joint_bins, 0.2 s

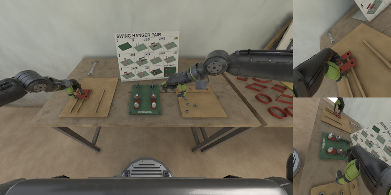R joints 120 53 -120 118 106 -40 -3, 428 -126 98, 0 0 -100, 48 87 0, 32, tips 16 14 111, 16 78 110, 7 43 75, -10 40 66, -21 39 60. L joints 112 81 -119 110 67 -48 38, 483 400 36, 3 0 -100, -100 0 -3, 21, tips 15 -21 125, 15 -72 125, 6 -43 74, -10 -40 66, -21 -39 60. Torso joints 329. Base. Head 0 50. Camera 99 1 463, 64 0 -77, 0 -100 0

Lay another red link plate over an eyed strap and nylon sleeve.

132 135 120 142 68 124 219 51 129 135 128 129 121 128 128 128 128 128 128 128 128 128 128 128 128 128 128 128 128 128 56 128 128 128 128 128 128 128 128 128 128 128 128 128 128 128 128 128 128 128 128 128
